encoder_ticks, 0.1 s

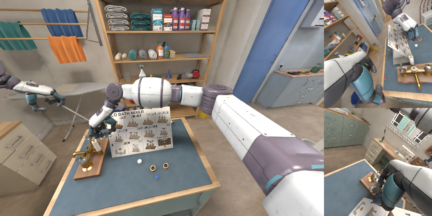R joints 91 16 -87 92 105 -61 -39, 559 210 247, -1 0 -100, -33 95 0, 6, tips 25 40 132, 26 78 135, 9 56 79. L joints 102 64 -90 71 122 -74 -60, 722 501 342, -1 1 -100, -45 89 1, 28, tips 24 -25 134, 25 -92 135, 9 -54 93. Torso joints 561. Base. Camera 124 -16 707, 79 -15 -59, -18 -98 0
3082,2234,1059,3098,3247,1355,1605,6,25,40,132,26,78,135,9,56,79,3210,2782,1022,2858,3431,1208,1368,28,24,-25,134,25,-92,135,9,-54,93,561,0,0,2048

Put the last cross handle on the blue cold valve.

3069,2151,1062,3026,3273,1323,1512,0,26,47,130,28,71,132,9,55,79,3210,2782,1022,2859,3431,1209,1368,28,24,-24,133,24,-92,135,9,-54,93,562,0,0,2048
